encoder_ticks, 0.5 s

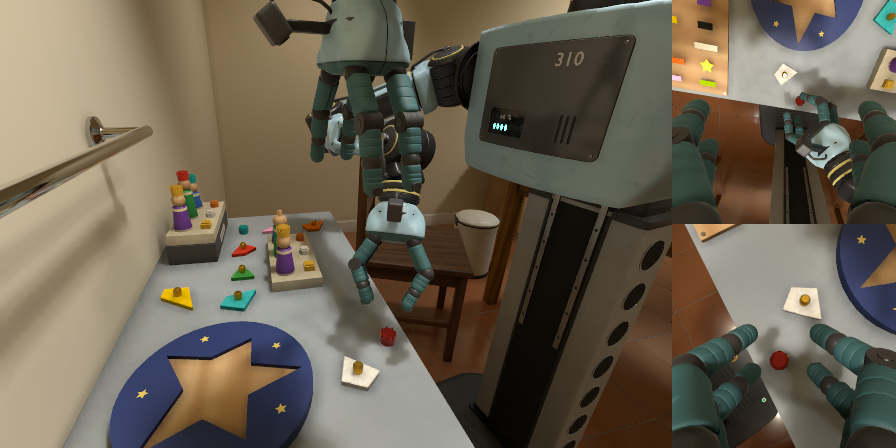R joints 63 36 -88 131 45 -72 133, 356 19 90, 29 39 -87, 81 -59 0, 40, tips 19 -28 131, 19 28 131, -19 28 131, -19 -28 131. L joints 107 27 -86 98 -73 99 -17, 432 59 296, 0 0 -100, 0 -100 0, 112, tips 19 66 131, 19 -66 131, -19 -66 131, -19 66 131. Torso joints 624. Base. Camera 580 350 368, -37 -84 -39, -92 39 2
2767,2453,1048,3536,2560,1230,3558,40,19,-28,131,19,28,131,-19,28,131,-19,-28,131,3270,2356,1068,3160,1218,3179,1851,112,19,66,131,19,-66,131,-19,-66,131,-19,66,131,624,0,0,2048

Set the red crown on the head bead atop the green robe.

2747,2448,1028,3519,2529,1263,3546,40,19,-28,131,19,28,131,-19,28,131,-19,-28,131,3270,2356,1068,3161,1218,3178,1851,112,19,66,131,19,-66,131,-19,-66,131,-19,66,131,624,0,0,2048
